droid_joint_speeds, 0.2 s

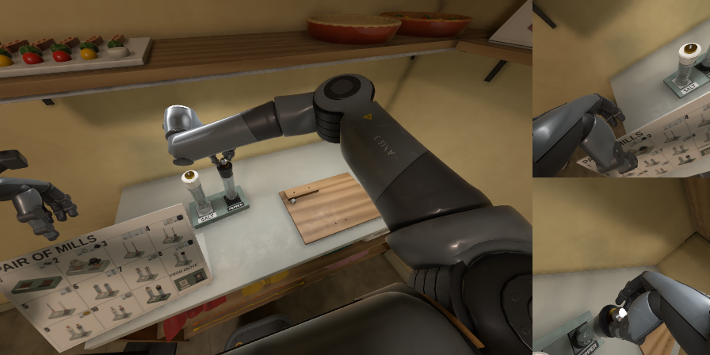R joints 98 28 -95 86 73 -94 130, 630 -3 265, 1 0 -100, 62 -78 1, 28, tips 17 24 124, 26 70 125, 6 68 124, -13 42 58. L joints 56 115 -55 114 -79 71 -145, 434 357 336, -34 -9 -94, -90 -26 35, 59, tips 17 -9 124, 27 -85 125, 6 -85 125, -16 -85 121. Torso joints 778. Base. Head -16 47. Camera 127 -20 683, 66 -19 -73, -28 -96 0

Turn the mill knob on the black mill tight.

[-0.03, 0.65, -0.16, 0.80, -0.71, 1.07, -1.28, 0.67, 0.000, 0.000, 0.000, 0.000, 0.000, 0.000, 0.000, 0.000, 0.000, 0.000, -0.003, 0.016, -0.01, 0.00, -0.01, -0.03, 0.01, -0.02, -0.03, 0.38, 0.000, 0.000, 0.000, 0.000, 0.000, 0.000, 0.000, 0.000, 0.000, 0.000, 0.000, 0.000, 0.000, 0.000, 0.000, 0.00, 0.00, 0.00]
